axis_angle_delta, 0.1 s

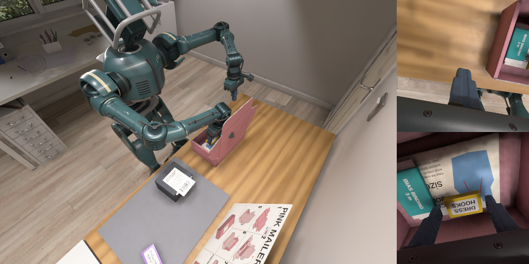R 452 40 870, -15 3 -99, -15 -99 0, 68. L 441 260 973, 16 -1 -99, -16 -99 -1, 0. Base. Camera 729 -502 1621, -37 54 -76, 83 56 -1

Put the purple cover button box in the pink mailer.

right position: -0.2 -1.2 5.0; rotation: -0.94 -0.06 -0.34 0.1
left position: 0.0 0.0 0.0; gripper: 0.0
base: 0.0 0.0 0.0
